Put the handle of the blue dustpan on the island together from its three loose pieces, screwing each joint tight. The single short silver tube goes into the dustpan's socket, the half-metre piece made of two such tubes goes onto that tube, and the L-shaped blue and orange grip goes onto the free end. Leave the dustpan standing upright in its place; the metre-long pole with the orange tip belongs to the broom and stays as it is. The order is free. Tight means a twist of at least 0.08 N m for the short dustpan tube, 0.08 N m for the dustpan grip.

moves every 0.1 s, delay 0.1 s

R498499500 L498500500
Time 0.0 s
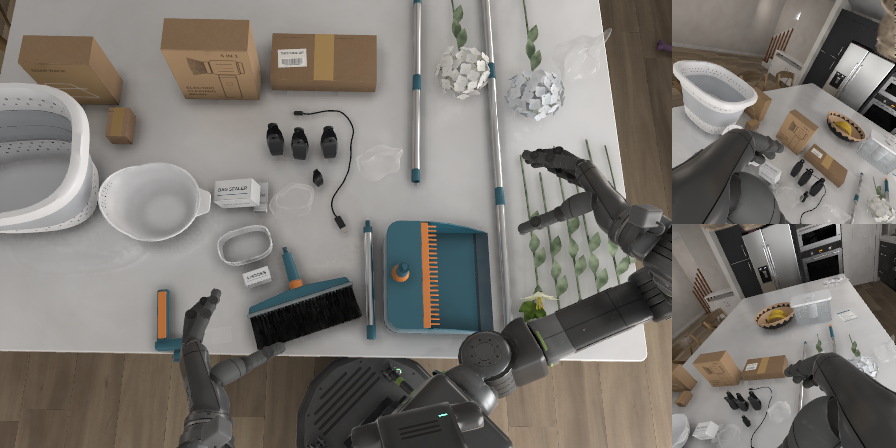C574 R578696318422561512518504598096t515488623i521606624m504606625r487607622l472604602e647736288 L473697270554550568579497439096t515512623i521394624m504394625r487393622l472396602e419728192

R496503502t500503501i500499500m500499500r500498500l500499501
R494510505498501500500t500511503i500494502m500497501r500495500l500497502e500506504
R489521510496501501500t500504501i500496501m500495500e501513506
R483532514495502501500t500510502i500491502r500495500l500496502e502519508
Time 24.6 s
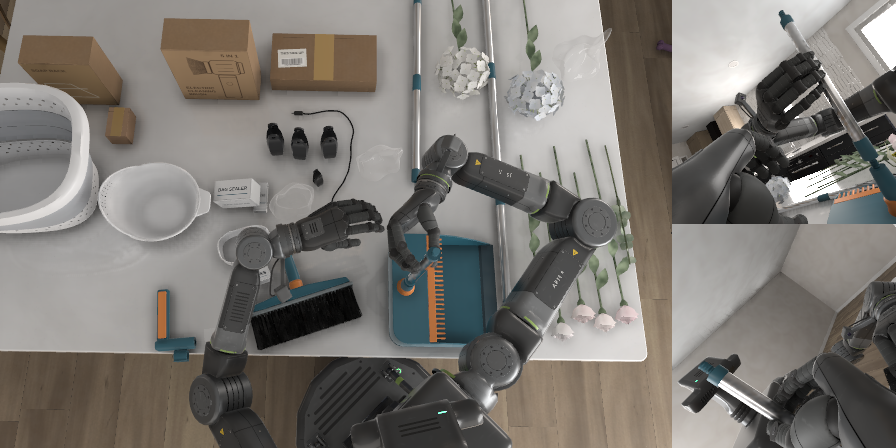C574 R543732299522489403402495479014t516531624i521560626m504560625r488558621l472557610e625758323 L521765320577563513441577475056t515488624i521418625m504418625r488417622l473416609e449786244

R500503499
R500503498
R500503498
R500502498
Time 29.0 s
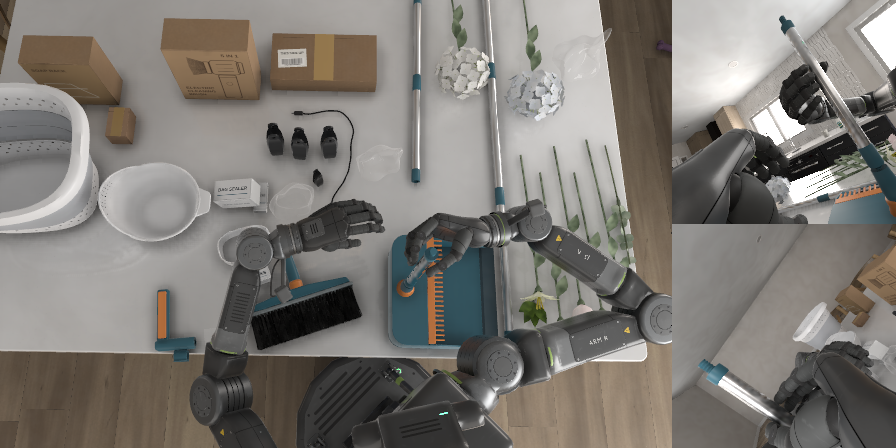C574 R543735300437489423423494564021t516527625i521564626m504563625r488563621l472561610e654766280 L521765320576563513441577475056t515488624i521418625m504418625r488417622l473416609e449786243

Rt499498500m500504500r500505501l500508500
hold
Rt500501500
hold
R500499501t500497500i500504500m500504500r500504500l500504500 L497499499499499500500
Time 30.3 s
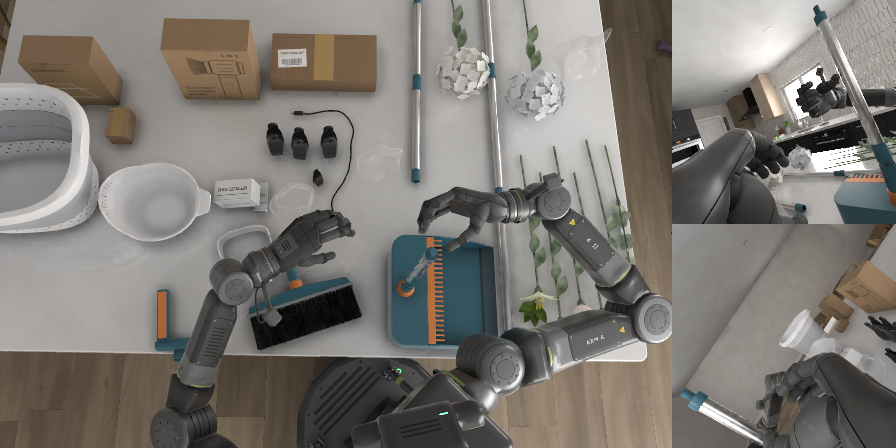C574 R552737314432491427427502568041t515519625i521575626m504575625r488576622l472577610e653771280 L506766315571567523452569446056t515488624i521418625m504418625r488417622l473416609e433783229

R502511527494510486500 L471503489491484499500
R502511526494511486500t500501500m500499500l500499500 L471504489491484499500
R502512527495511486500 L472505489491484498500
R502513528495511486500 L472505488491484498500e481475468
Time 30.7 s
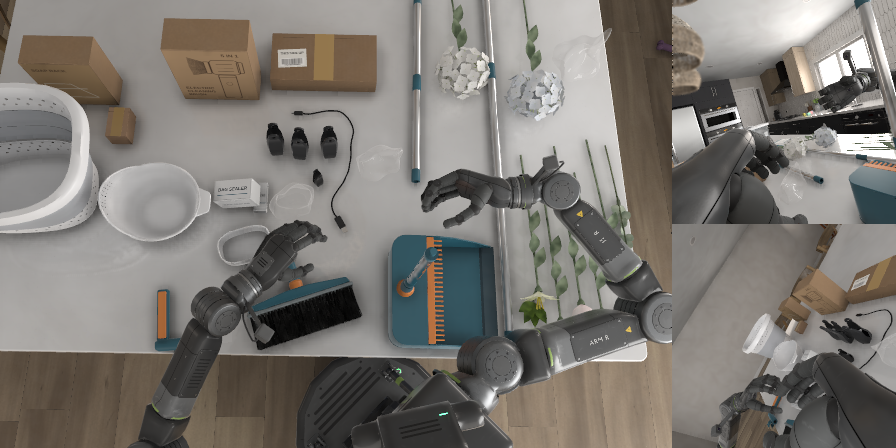C574 R553743326421500439440522577040t515519625i521574626m504575625r488575622l472577610e654763280 L494768311565569531469561427056t515488624i521418625m504418625r488417622l473416609e423777215

R502514528495511486500 L473505489491484498500e484471470
R502514528495512486500t500501500i500499500m500499500r500499500l500499500 L472505489492484499500
R501513527495512486500 L473505489492484499500
R501513527494512487500m500499500r500499500 L473506489492484498500
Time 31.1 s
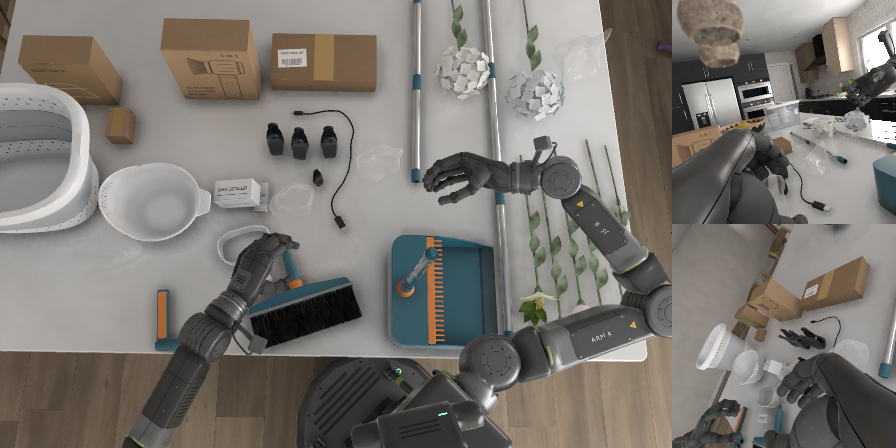C574 R554750341413515454463541584038t515520625i521573626m504573625r488574622l472576610e653753283 L480771306558573538493551414056t515488624i521418625m504418625r488417622l473416609e415764199

R501514527494512487500 L474506489491483498500
R501514527495512486500t500501500i500499500m500499500r500499500l500499500 L474506489491483498500
R501514527495512486500 L474506489492483498500
R500514527495512487500 L474507489492483498500
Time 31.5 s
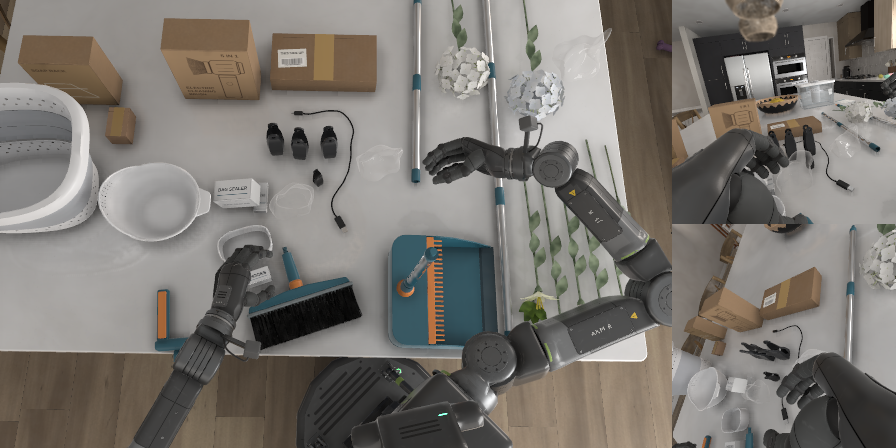C574 R555756352410528466484552584037t515521625i521573626m504573625r488573622l472575610e651747286 L470773302551575542513541410056t515488624i521418625m504418625r488417622l473416609e413760192

R500514526495513487500 L475506489492483498500
R500514525495513487500t500501500i500499500m500499500r500499500l500499500 L476506489493483498500
R499513525495513487500e487486518 L476507488493483498500
R499513525495513487500e485488520 L476507488493483498500e499495490
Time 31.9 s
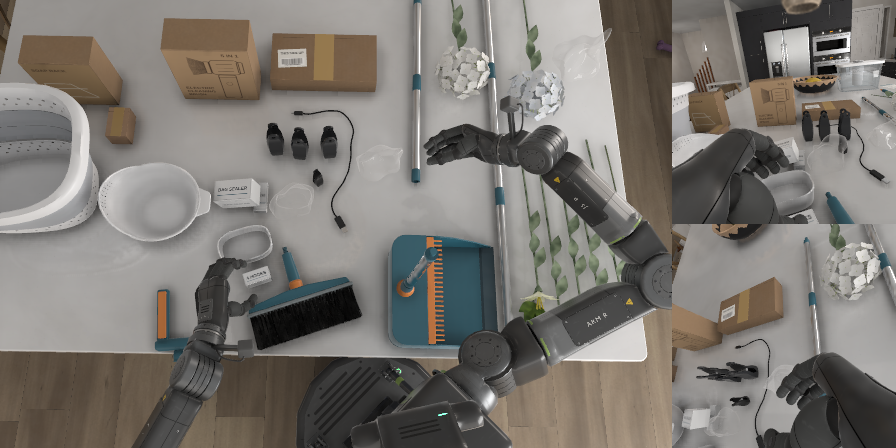C574 R556764366412545481514559579035t515522625i521572626m504572625r488572622l473574610e645738295 L458777297541579545540529413056t515488624i521418625m504418625r488417622l473416609e413760184

R499513524495513487500 L476507489493483499500
R499513524496513487500 L477507489493483499500
R499513524496512487500 L477507489493483498500
R498512522496512487500 L478507489493484498500
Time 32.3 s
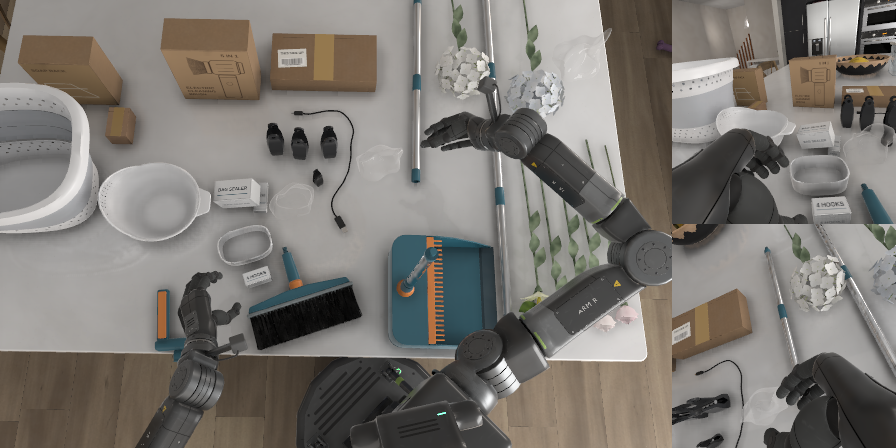C574 R556770375419558492536560572034t515522625i521571626m504571625r488572622l473574610e640737302 L449780293532583547559521422056t515488624i521418625m504418625r488417622l473416609e412758182

R498511519496512488500 L481506489494485499500
R499510518497511490500 L482506490495486499500
R500509518497511490500 L482506490495486499500
R499509517497511489500 L482506490494486499500
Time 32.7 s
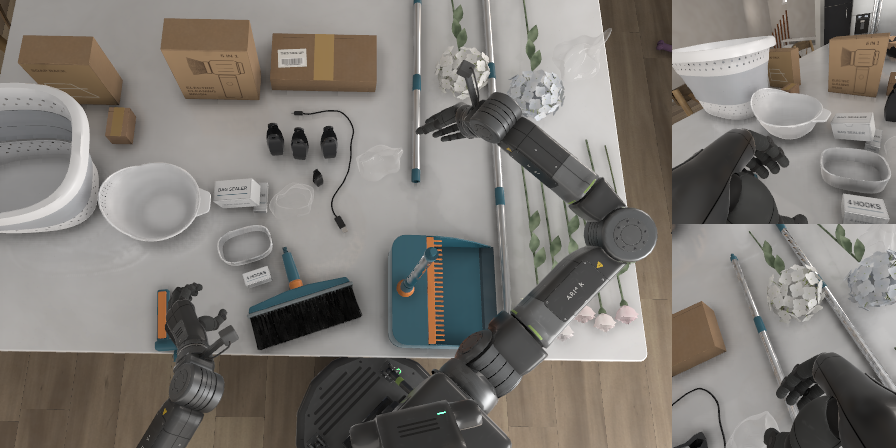C574 R556776385429571501557556560034t515522625i521571626m504571625r488572622l473574610e632739313 L441783289524586546576513436056t515488624i521418625m504418625r488417622l473416609e412758181

R498510517496511489500 L481506489494485499500
R498511519496512488500 L480507489494484499500e500494503
R498511520496513487500 L480507489494483499500e500493504
R498511519497513487500 L480507488494483499500
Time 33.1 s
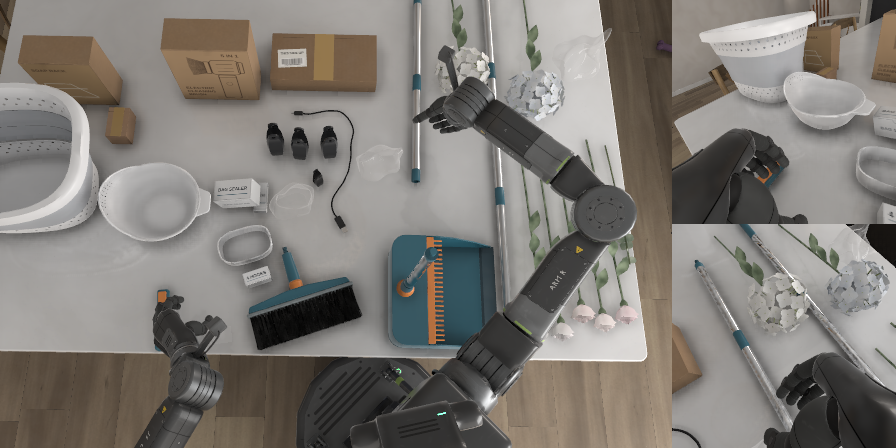C574 R556781394444582507576548545034t515522625i521571626m504571625r488572622l473574610e619726318 L432786285515589542589507454056t515488624i521418625m504418625r488417622l473416609e413756182

R499511518497513487500 L480508488493482499500
R499510517497513487500 L481507488493482499500
R498510516497513487500 L482506488494483499500
R499510514497513487500 L482506488494483499500
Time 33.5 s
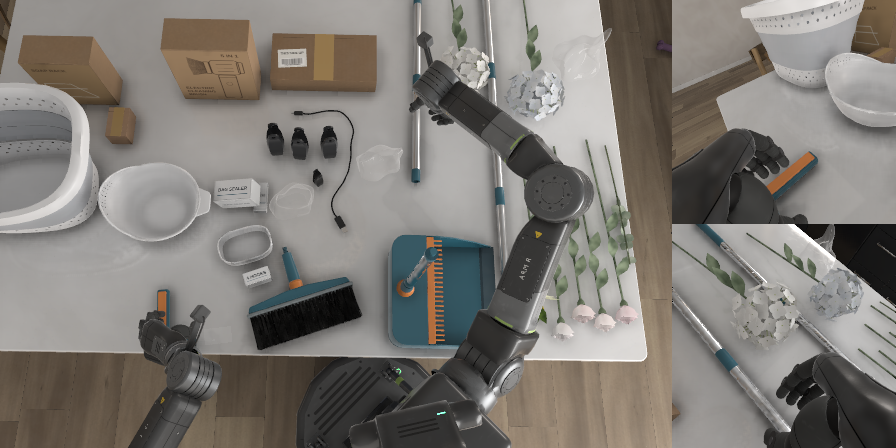C574 R556787402463592512590533527034t515522625i521571626m504571625r488572622l473574610e599719325 L423790280506593537598502479056t515488624i521418625m504418625r488417622l473416609e413755185

R499508513497513487500 L483506488494483499500
R499507512498513487500 L485505489494485499500
R499507510498512487500 L489504491496488499500
R500507508498511488500 L493502494497492500500
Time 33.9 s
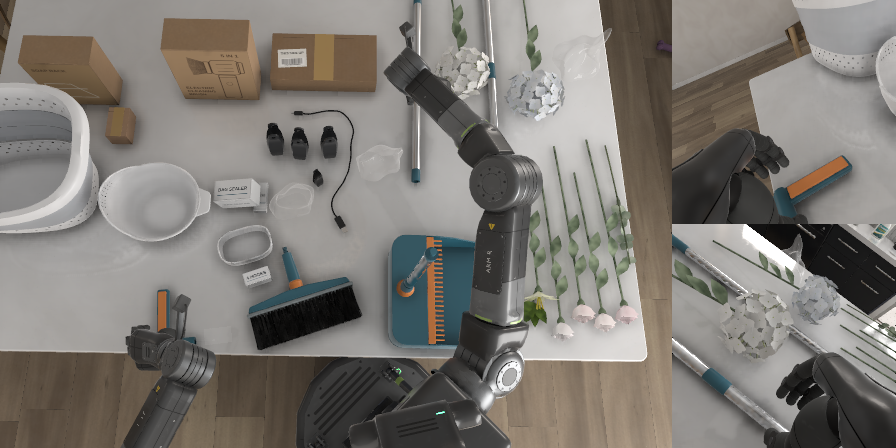C574 R556791408484598513599516507034t515522625i521571626m504571625r488572622l473574610e578723331 L416793276500596529600499502056t515488624i521418625m504418625r488417622l473416609e413755188

R500505504498509491500 L497501496498496500500e501497505
R500503501499506494500 Le500497501
R500500500500503497500
hold
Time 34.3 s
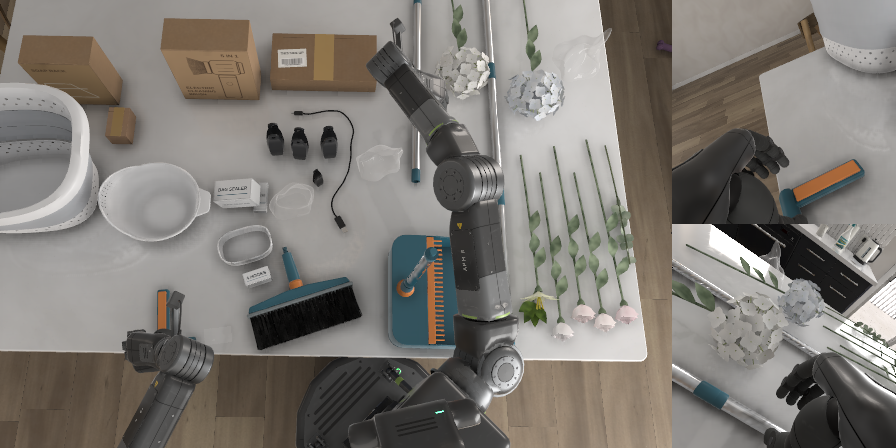C574 R557794410497599511600504495034t515522625i521571626m504571625r488572622l473574610e565732334 L414793275498596527600499508056t515488624i521418625m504418625r488417622l473416609e413754189

hold
hold
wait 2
R501499498 L500499499
hold
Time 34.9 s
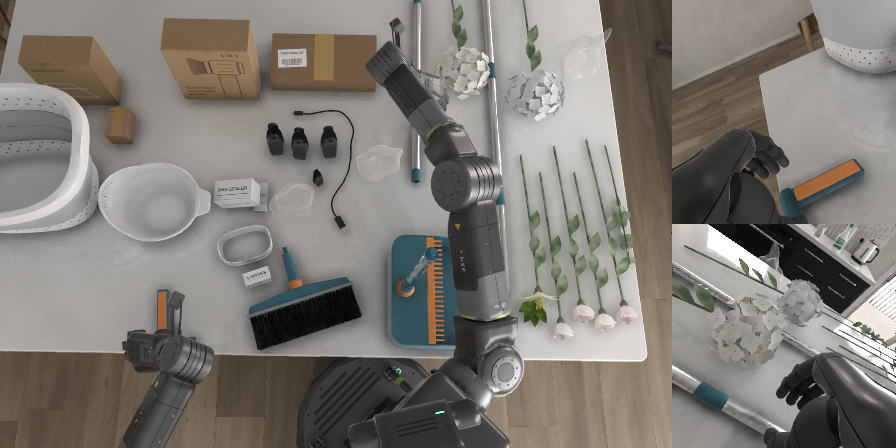C574 R557794411497599511600503495034t515522625i521571626m504571625r488572622l473574610e564733335 L415793274498596527600499508056t515488624i521418625m504418625r488417622l473416609e413754189

R502498498
hold
hold
hold
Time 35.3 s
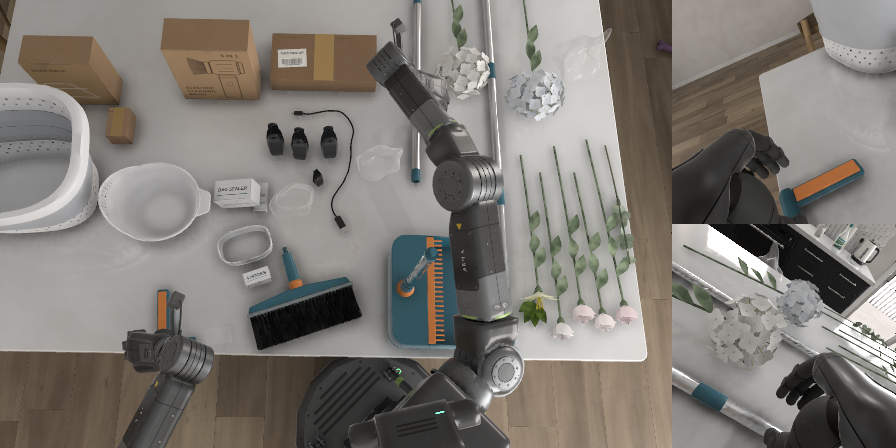C574 R557794410497599511600503495034t515522625i521571626m504571625r488572622l473574610e565732334 L415793275498596527600499508056t515488624i521418625m504418625r488417622l473416609e413754189

R499504501 L498505502r500501500
R498511503 L496511506r500502500l500502500
R498519505 L494518509500501500500t500494500i500503500m500502500r500502500
R498522505 L493521510t500498500i500502500r500502500l500503500
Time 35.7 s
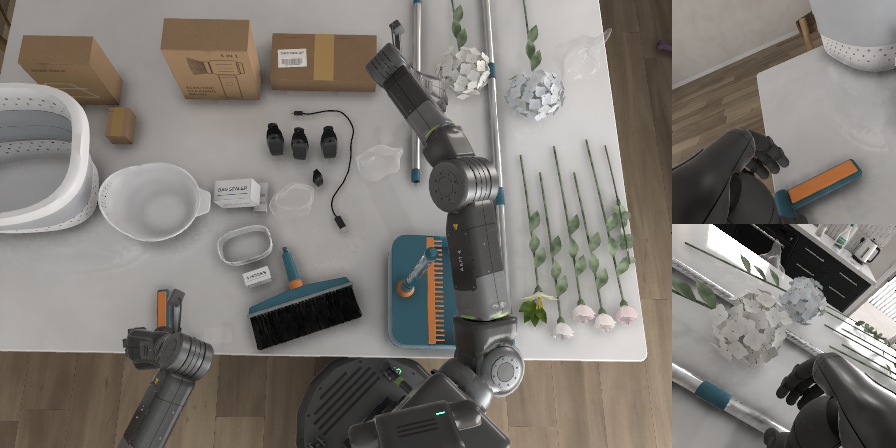C574 R557799412497599511600503495034t515522625i521571626m504571625r488572622l473574610e562737336 L413798277499596527600499507054t515488625i521419625m504418625r488418622l473417609e413757191

R499520502 L495521506t500494500i500503500r500502500
R500515499 L498518502t500486498i500508499m500505499r500503500l500502500
R501508497 L500514499t500499500i500501500m500501500e500504500
L501510499i501500500m500501500
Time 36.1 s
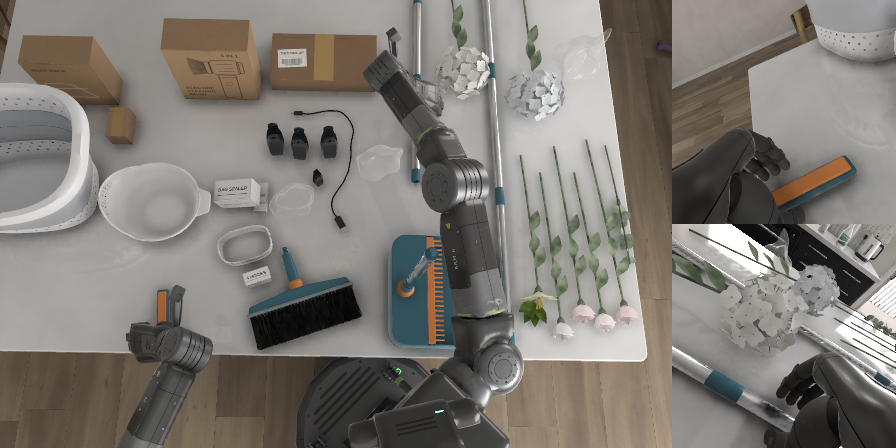C574 R556806413497599511600503495034t515522625i521571626m504571625r488572622l473574610e561741336 L412806279499596527600499507040t515478624i521425625m504422625r488421622l473419609e413760192

L500504499i500497501
hold
hold
hold
R501501496501500502500t500501500i500499500r500499500l500499500 L500500498t500497500i500504500m500503500r500503500l500503500
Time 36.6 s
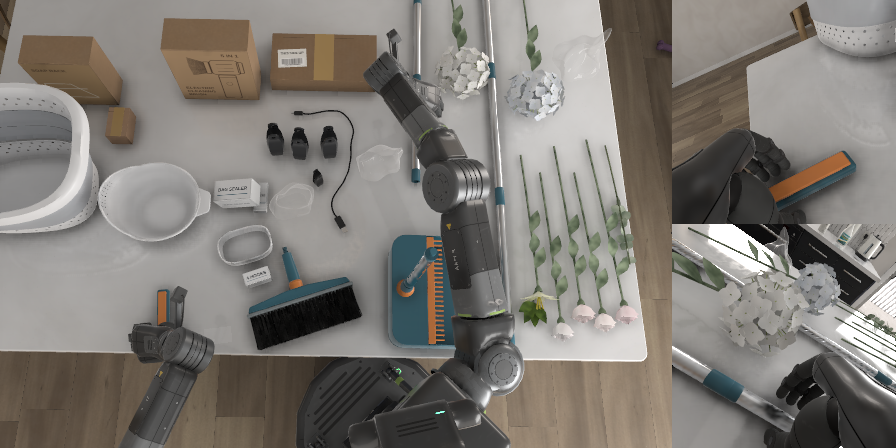C574 R556806413497599511600504495034t515522625i521571626m504571625r488572622l473574610e561741336 L412808279499596527600499507047t515484625i521422626m504422625r488422622l473420609e413761193

R501504493502500503500t500502500i500498500m500498500r500498500 Lt500496499i500503499m500501500
R501504494501500503500t500506499i500497499m500499500l500498500 Lt500487498i500507499m500503500r500503500
R499503496t500502500i500499500m500498500 Lt500499500i500502500m499500500
R499502498m500499500 Lt500492499i500505499m500503499
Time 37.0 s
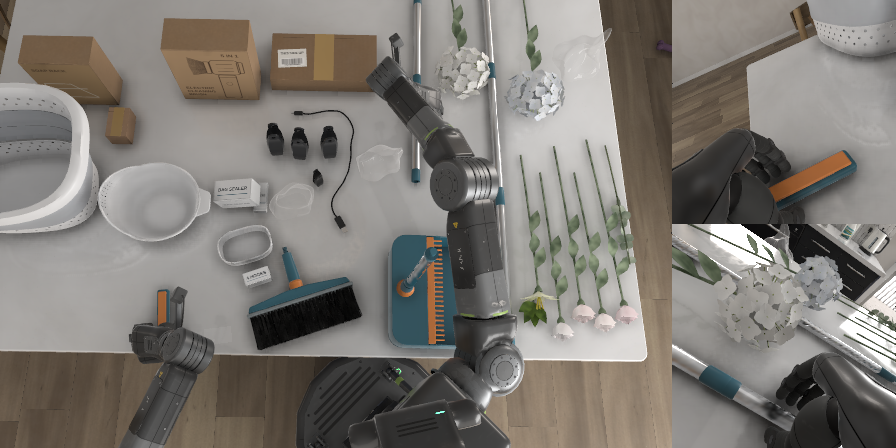C574 R556808411494599513600507495030t515524625i521569625m504570625r488570622l473573610e565738336 L412808279499596527600499507039t515479624i521426625m504424625r488424622l473422609e413761192

Lt500505501i500498500m500501500
hold
Rt500503500i500497500m500498500r500497500l500497500 Lt500501501i500501501m500501501r500503500l500503500
Rt500506500i500494500m500495500r500494500l500495500 Lt500496500i500504500m500504500r500505500l500506500
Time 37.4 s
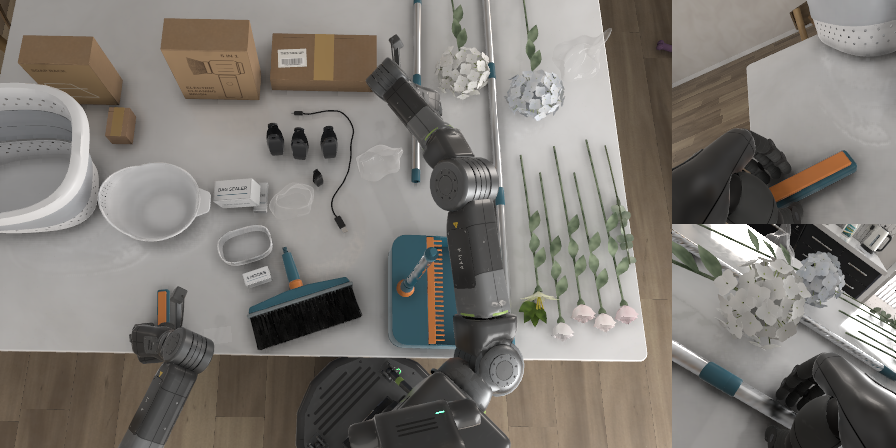C574 R556809411494599512600507495029t515525625i521569626m504569625r488570622l473572610e565738336 L411808279499596527600499507037t515478624i521427625m504425625r488425622l473423609e413761192

Ri500494500 Lm500505500r500505500
Rt500505500i500495500m500495500r500495500l500495500 Lt500496500i500505500m500505500r500505500l500505500
Rt500503499i500497499m500499500 Lt500496500i500504500m500505500r500505500l500505500
Rt501511497i500493498m500497499r500494500l500493500 Li500504500m500505500r500505500l500505500
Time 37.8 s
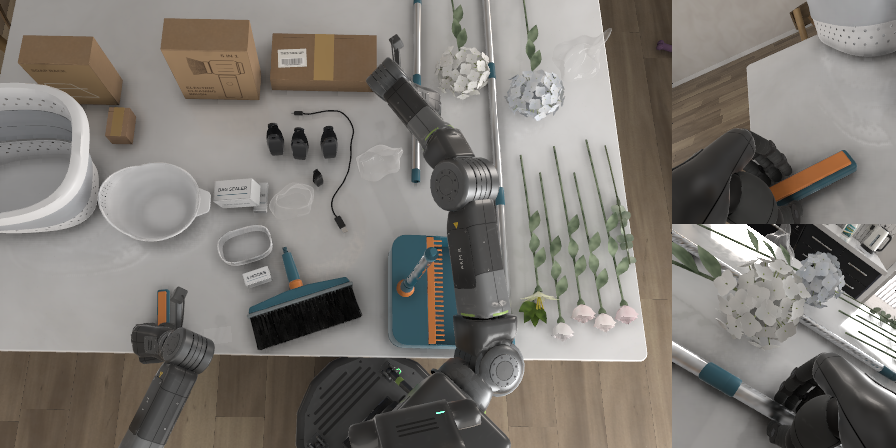C574 R556809411494599512600507495018t515530625i521563626m504564625r488564622l473567610e565738336 L412808279499596527600499507029t515474624i521431625m504430625r488431622l473429609e413761192

Rt501515495i500492497 Lt499501500i500505500m500505500r500501500l500505500
Rt501516495i500491498m500497499r500496499 Li501500500m500505500r500499500l500505500
Rm500497499r500495498 Li500499500m500505500l500505500
Lm500503500l500505500
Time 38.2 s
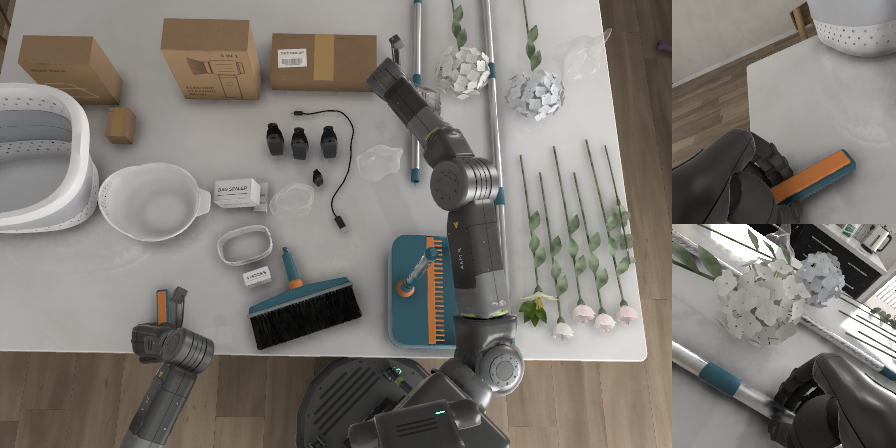C574 R556809411494599512600507495014t516533624i521562625m504563625r487562623l473560610e565738336 L412808279499596527600499507025t515475625i521435625m504436626r488432622l472436609e413761192

Rt501513495i500493497m500498499 Lt501488497i500507499m500502499r500502499l500503500
Rt501511497i500494498r501496499 Lt502476493i500513497m500503498r500503499l501500500
R501498498t500509497i500495498m500499499 Lt502469489i499516495m500506497r500504499l501501500
R501497495t500510497 Lt502472490m500507497
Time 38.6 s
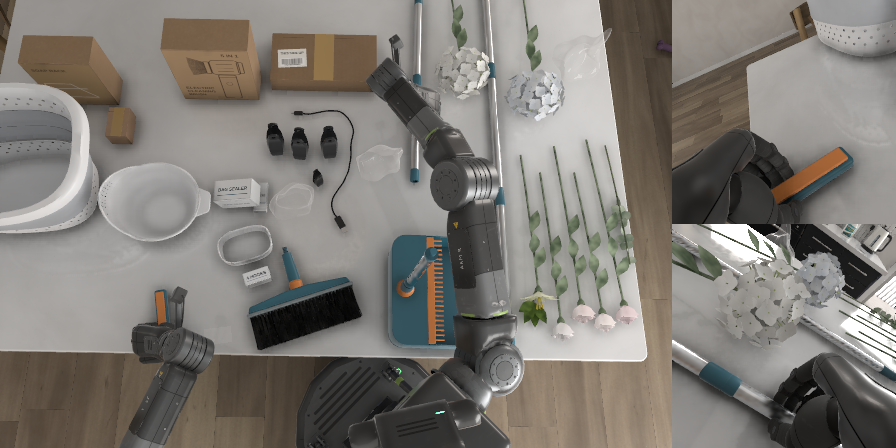C574 R556809411494599512600507495014t516532624i521561625m504562625r487561622l473560610e565738336 L412808279499596527600499507022t516473624i521436626m504437625r488434621l472438609e413761192

R501497490t500511497m500499500 Li499516494m501509496
R501497484501500501500t500512496i499494498 Lt501473490r500502500
R501497479t500513496i499493498 Ll501502499
R502497474500500502500m500498499e521481495 Lm500508497
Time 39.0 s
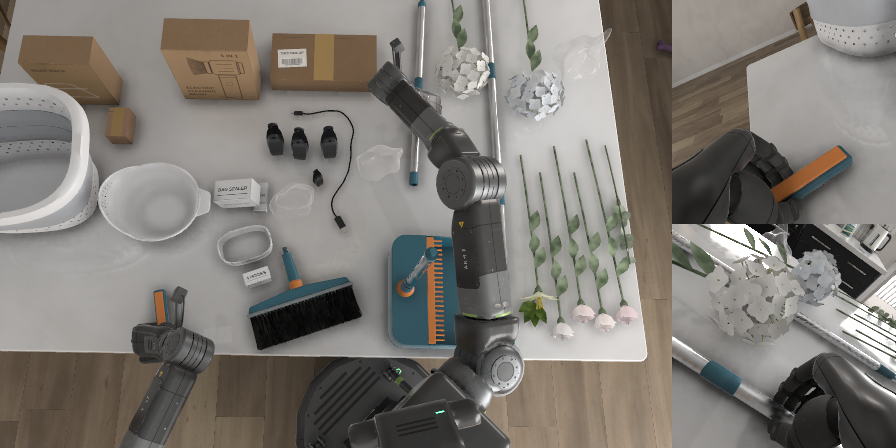C574 R556809408493599513600508495015t516532624i521562625m504562625r488561622l473560610e568734335 L412808279499596527600499507020t516472624i521436625m504437625r488435621l472438609e413761192

R502498472500500503500e523483495
R502498472500500503500e523484493 Lr500503499l501501500
R502498473500500503500t500512497
R502498477499500503500 L500499499
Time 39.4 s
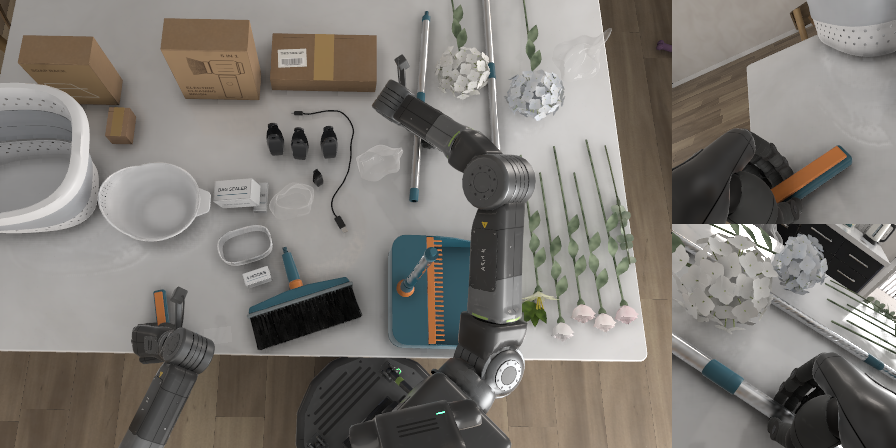C574 R557808397490599514599511495014t516533624i521562625m504562624r488561622l473560610e578725332 L412808279499596527600499507020t516472624i521436625m504437625r487436621l472439609e413761192

R501499483499500502500t500509498i500494499r500497499
R501499491t500503499i500498500m500499500r500499500
Rt500499500i500501500m500501500r500501500l500501500
Rm500502500r500502500l500502500
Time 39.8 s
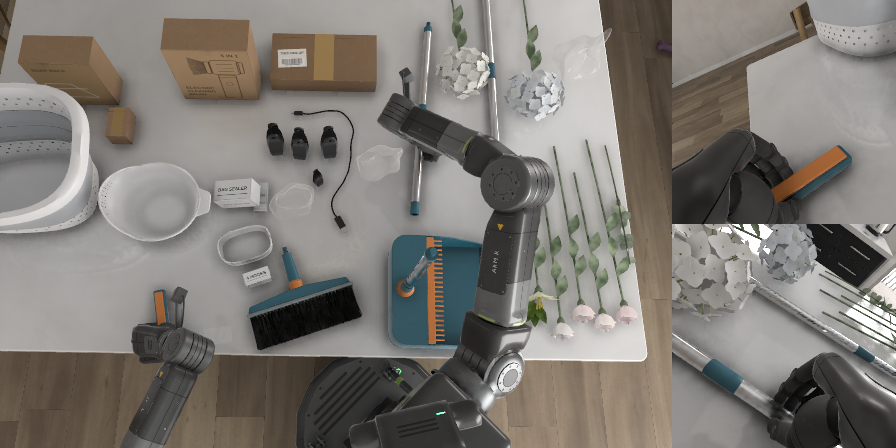C574 R558808390486598513599514495015t516532624i521562626m504562625r488561622l473560610e583722330 L412808279499596527600499507020t516472624i521436625m504437625r487436621l473439609e413761192

Rt500499500i500502500m500502500r500502500l500503500
Rt500498500i500503500m500503500r500503500l500503500 Lt500473490l500501500
Rt500494500i500506500m500505500r500507500l500507500
Rt499494500r500508499l500508500
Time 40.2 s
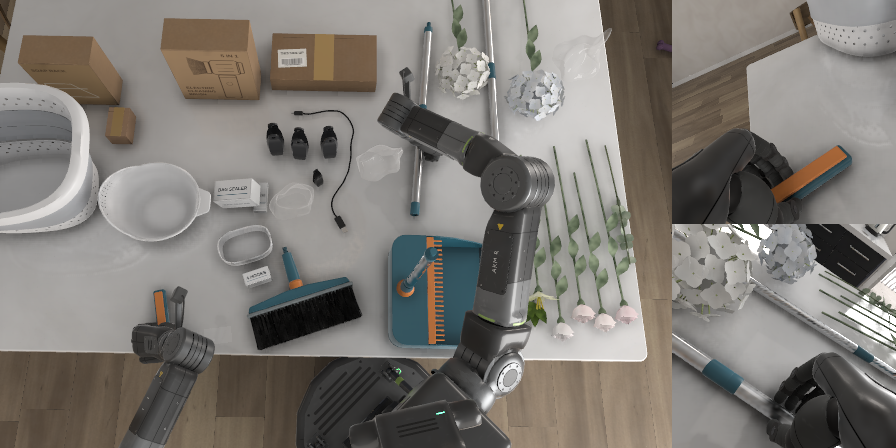C574 R558808390487598513599514495019t516530624i521565626m504565625r488563623l473563610e583722330 L412808279499596527600499507020t516472624i521436625m504437625r487436621l472439609e413761192

Rl500508500
Rm500502501
R500498500t500498500
R500497509 Lt499473490l501502499
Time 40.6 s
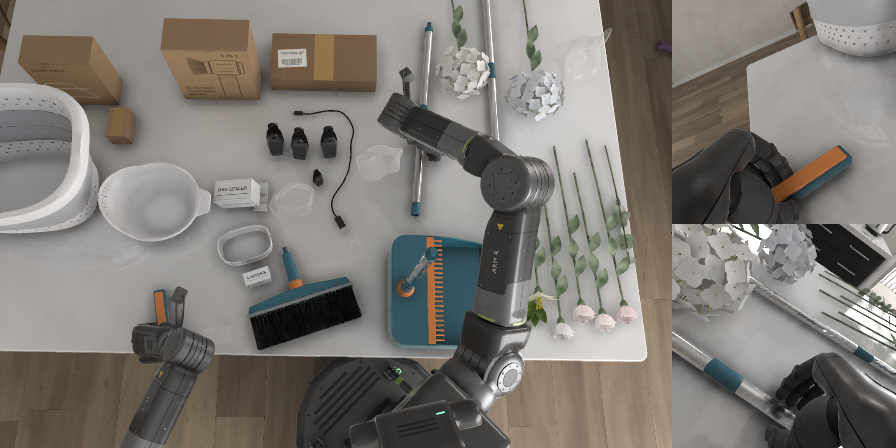C574 R558808390487598513599514495029t515525624i521570626m504569625r488571622l473572610e583722330 L412808279499596527600499507020t516472624i521436625m504437625r487436621l472439609e413761192

R501496519500500499500t500499500
R501497528499500496500
R501499532499500494500
R500500531498500493500
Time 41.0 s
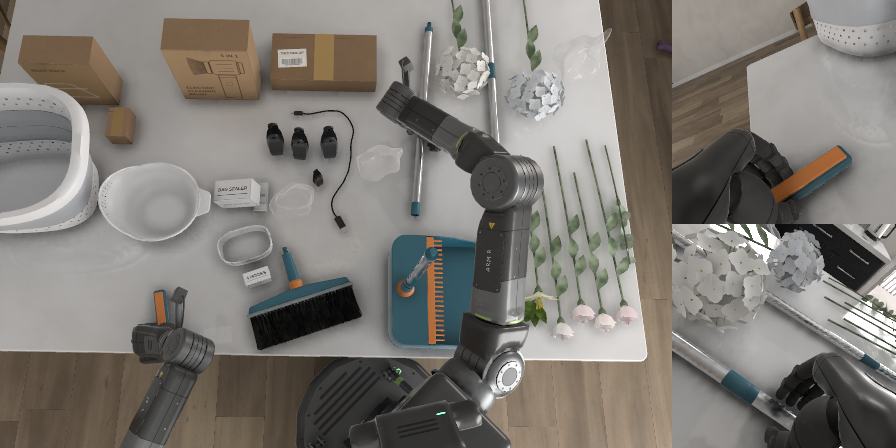C574 R558808398489599512599512495031t515524624i521570626m504570626r488571622l473572610e578726333 L412808279499596527600500507020t516472624i521436625m504438625r487436621l472439609e413761192

R500500528498500493500
R500501517499500495500
R500502506
R501500500 Lt498473490l501500500
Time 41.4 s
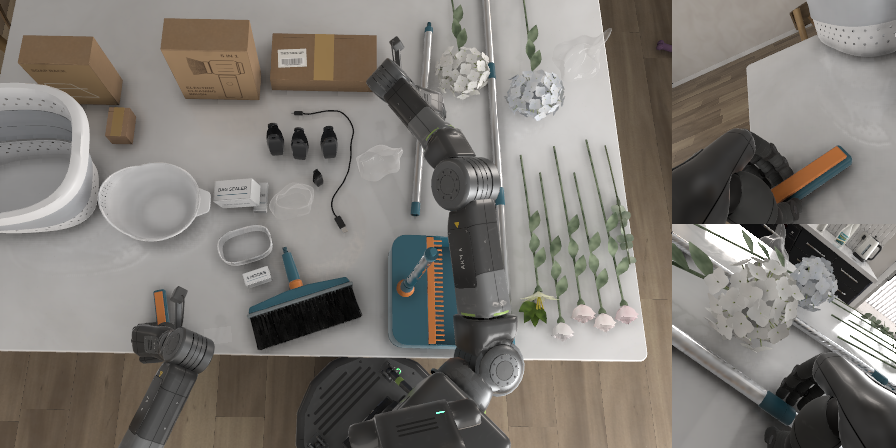C574 R558809409498600508600502495031t515524624i521570626m504570626r488571622l473572610e564739336 L411808279499596527600499507020t516472624i521436625m504438625r487436621l472439609e413761192

hold
hold
hold
hold
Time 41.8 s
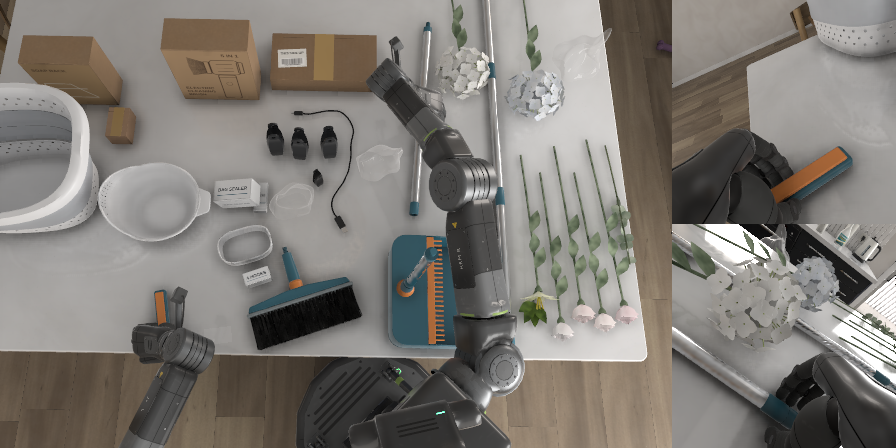C574 R559809410498600509600502495031t515524624i521570626m504570626r488571622l473572610e564739337 L412808279499596527600500507020t515472624i521436625m504437625r487436621l472438609e413761192

hold
hold
hold
hold
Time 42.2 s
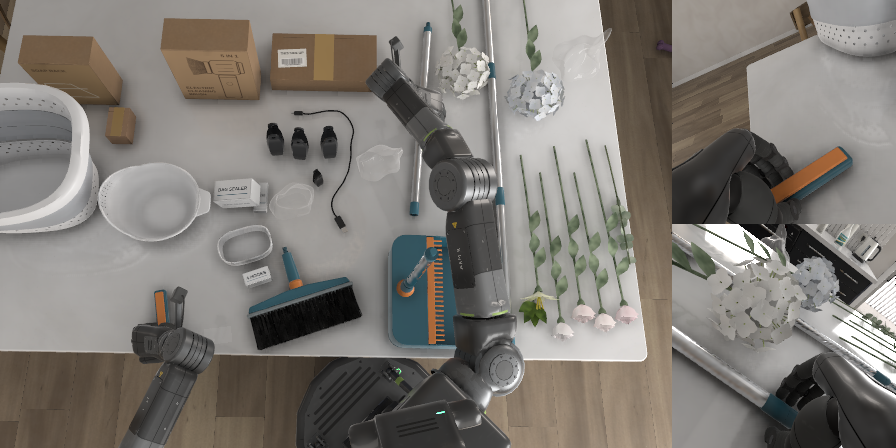C574 R558809410499600509600502495031t515524624i521570626m504570626r488571622l473572610e564739337 L412808279499596527600499507020t515472624i521436625m504437625r487436621l472438609e413761192

hold
R502500498t500501500i500499500r500499500l500499500
R503502497
hold
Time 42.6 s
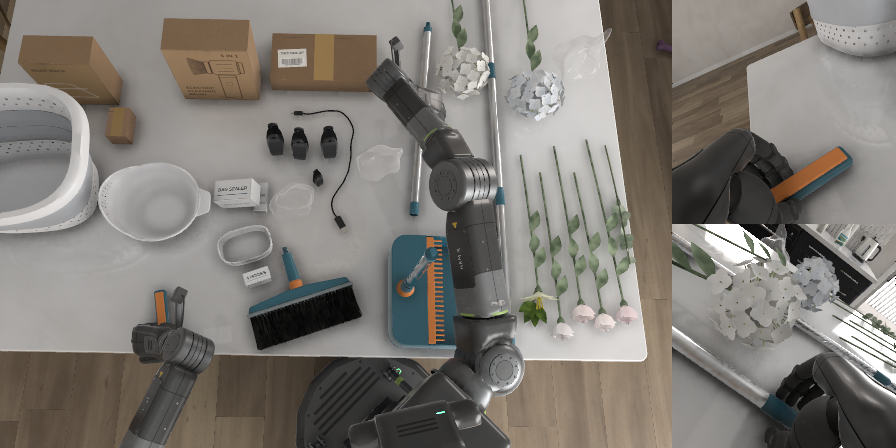C574 R559809410499600509600502495031t515524624i521570626m504569625r488571622l473572610e564739337 L412808279499596527600499507020t515472624i521436625m504437625r487436621l472438609e413761192

R501501498
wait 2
Rt500505500i500494500m500497501r500495500l500495500
hold
Ri500494500m500497501r500495500l500495499
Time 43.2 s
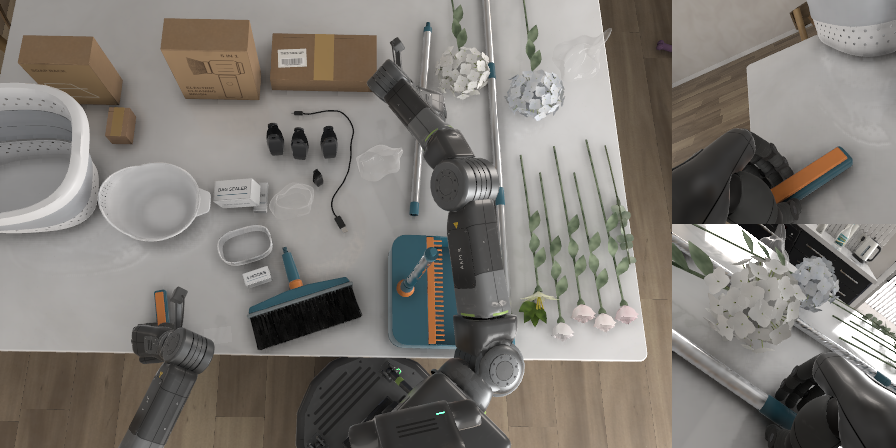C574 R559810409499600509600502495024t515527624i521566626m504566625r488568622l473569610e565739337 L412808279499596527600499507020t515472624i521436625m504437625r487436621l472438609e413761192

Rt499504500i500494500m500496501r500495500l500494499
Rt499504500i500493499m500496500r500495500l500495500
R499501499t500499500i500499499m500495500r500495500l500496500
Rm500495500r500495500l500496500
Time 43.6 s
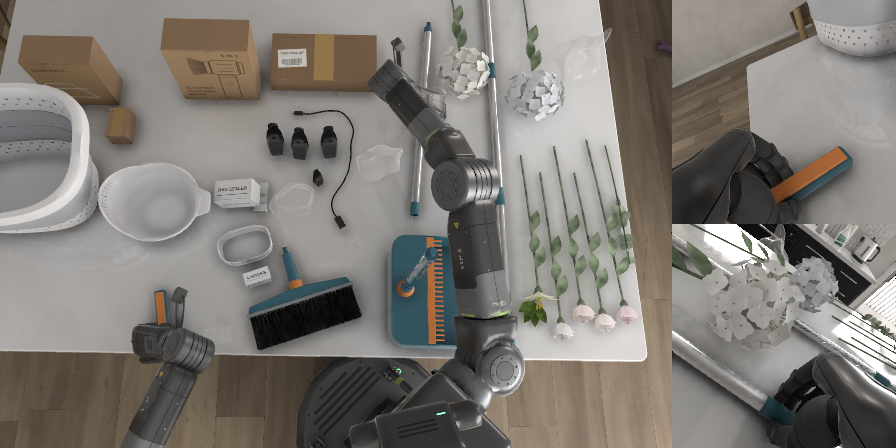C574 R560810409499600509600501495018t515529625i521561626m504563625r488561622l473562609e565739337 L412808279499596527600499507020t515472624i521436625m504437625r487436621l472438609e413761193

Rm500496500r500495500l500495500
Rt500503499i500499500m500501500r500497500l500497500
Rt500511498i500496499m500500499l500499500
Rt501518495i500492498m500498499r500498499
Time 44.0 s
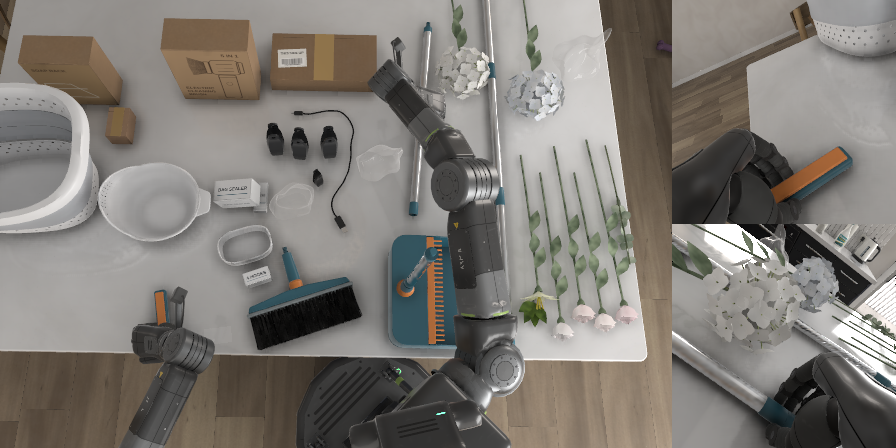C574 R560810409499600509600502495018t515528624i521561625m504561624r487558622l473558609e565739337 L412808279499596527600499507020t515472624i521436625m504437625r487436621l472438609e413761192

Rt502521494i500490497m500496499r500497499
Rt501519494m500495499r501496498
hold
hold
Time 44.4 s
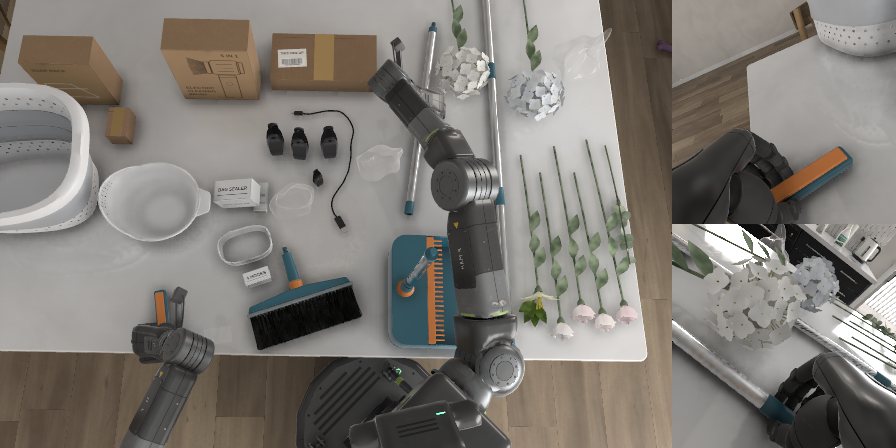C574 R560810409499600509600502495015t516531624i521561625m504561624r488557622l473558609e565739337 L412808279499596527600499507020t515472624i521436625m504437625r487436621l472438609e413761192

Ri499489496
hold
R499500498
R498496498 L500494499
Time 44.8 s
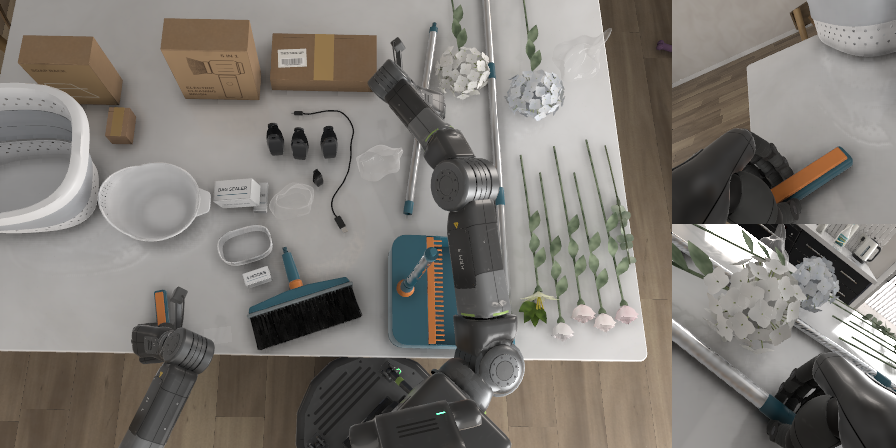C574 R560810409499600509600502495015t516531624i521561625m504560624r488557621l473558609e565739337 L412808279499596527600499507020t515472624i521436625m504437625r487436621l472438609e413761192

R496490497 L500487499
R495480494 L500477499
R495471492 L500469498
R495465489 L501464498
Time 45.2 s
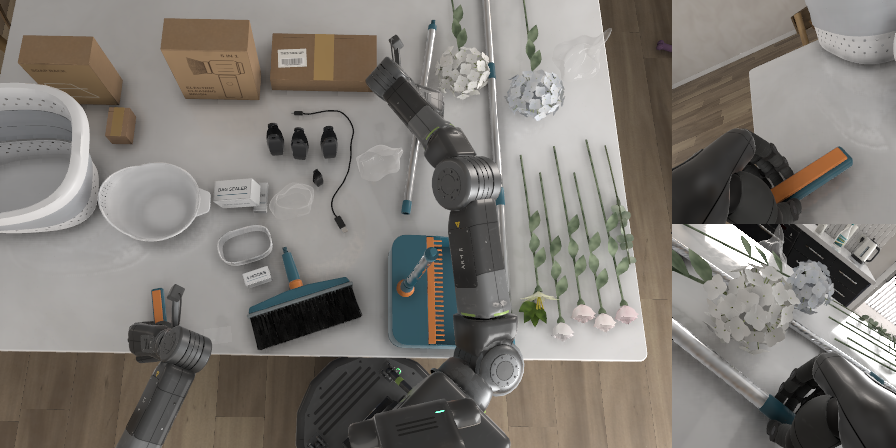C574 R558805408499600509600502495015t516531624i521561625m504560625r488557621l473558609e565736336 L411802280499596527600499507020t515472624i521436625m504437625r487436621l472438609e413759192

R496462487e512481494 L500465498
R497467488 L500472499
R498477491 L500480500
R498487495 L500489499
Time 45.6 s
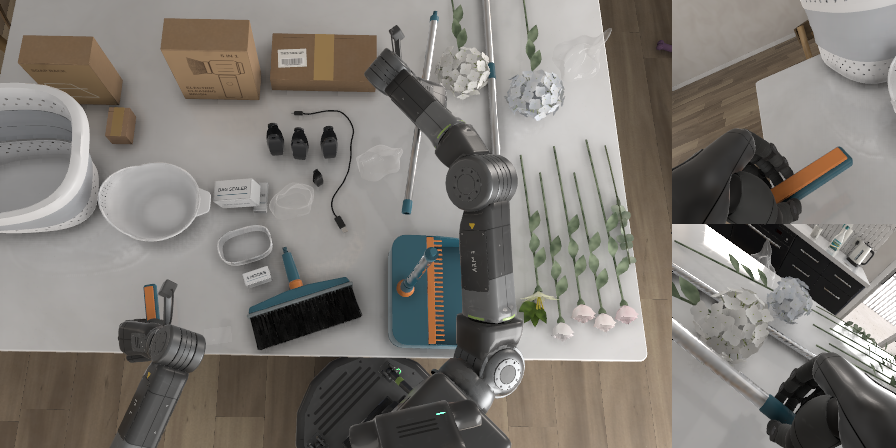C574 R556791404498600509600502495015t516531624i521561625m504560625r488557621l473558609e569728333 L412788279499596527600499507020t515472624i521436625m504437625r487436621l472438609e414753193

R499494497 L499496499
Le500497499
Rt499517495r500498499
hold
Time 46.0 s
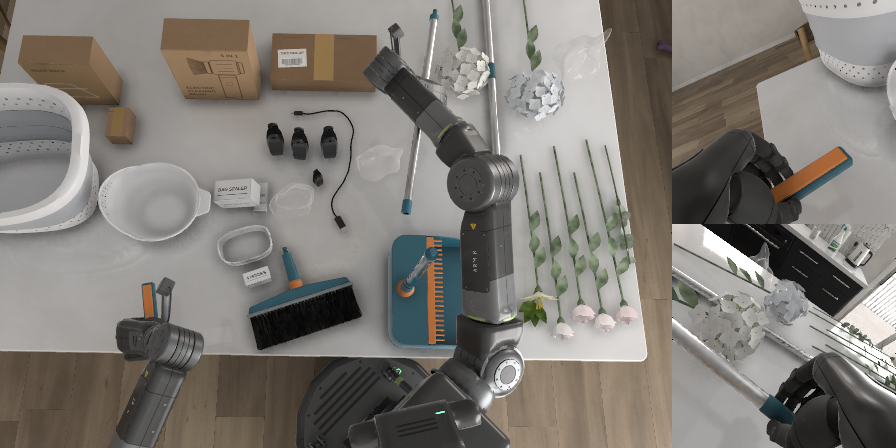C574 R556789403499600509600502495015t516531624i521561625m504560625r488557621l473558609e570726333 L411787280499596527600499507020t515472624i521436625m504437625r487436621l472438609e414751193

hold
hold
hold
R500497498 L500497498t498474491r501503499l500501500
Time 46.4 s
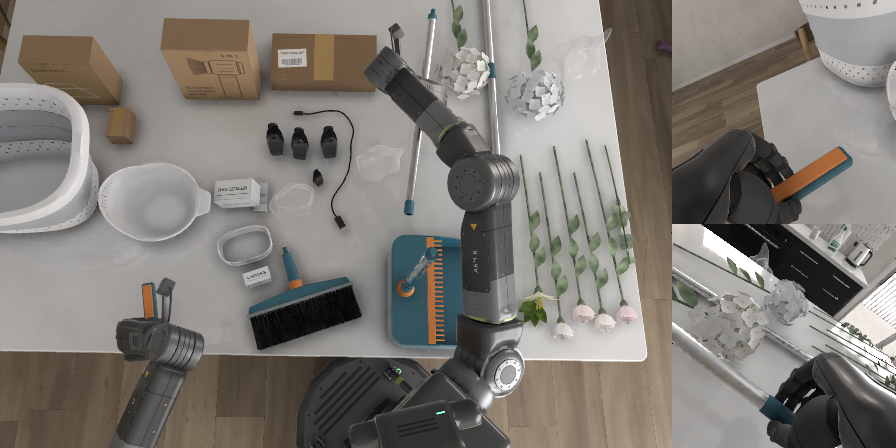C574 R556789403499600509600502495015t515530624i521561625m504560625r488558621l473558609e570726332 L411787280499596527600499507020t515472624i521436625m504437625r487436621l472438609e414751193

R501491498e497492498 L501492498e500507502
R501483498e494484496 L501484498e502509503
R500476498e492478495 L500477498501500501500e504503504
R500473498e492477495 L500473498e505498504
